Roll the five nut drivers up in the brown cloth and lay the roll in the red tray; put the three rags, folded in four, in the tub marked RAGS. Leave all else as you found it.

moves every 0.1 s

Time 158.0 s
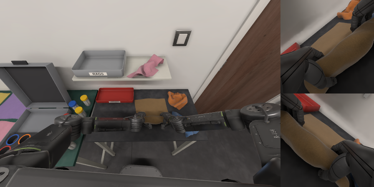C551 R540672333482598501489497599030t513520604i518562605m504563605r490573602l476559592e603578292 L509672334517599500487503401025t513483604i518439605m503451606r489452602l477451592e428603295

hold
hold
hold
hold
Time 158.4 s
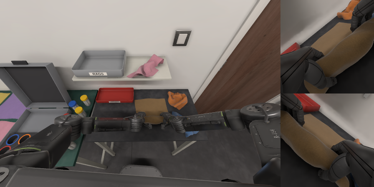C551 R540672333482598501489497599030t513520604i518562605m504563605r490573602l476559592e603578292 L509672334517599500487503401025t513483604i518439605m503451606r489452602l477451592e428603295

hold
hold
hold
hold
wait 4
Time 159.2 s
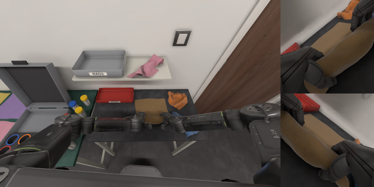C551 R540672333482598501489497599030t513520604i518562605m504563605r490573602l476559592e603578292 L509672334517599500487503401025t513483604i518439605m503451606r489452602l477451592e428603295

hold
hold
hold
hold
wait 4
